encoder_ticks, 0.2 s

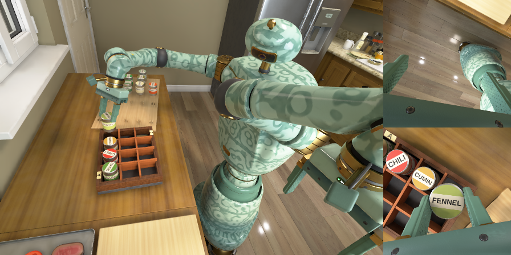R joints 100 37 -74 86 -128 99 -20, 632 -171 153, 30 22 -93, 60 -80 1, 47. L joints 126 -14 64 102 -3 149 18, 348 452 338, 0 0 -100, 0 -100 0, 110. Torso joints 243. Base. Camera 651 509 649, -39 -68 -63, -91 40 13
3182,2469,1202,3026,594,3174,1825,47,3482,1892,2774,3210,2009,3746,2252,110,243,0,0,2048

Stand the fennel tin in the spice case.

3165,2474,1201,3033,589,3159,1832,37,3482,1891,2774,3210,2008,3747,2252,110,243,0,0,2048
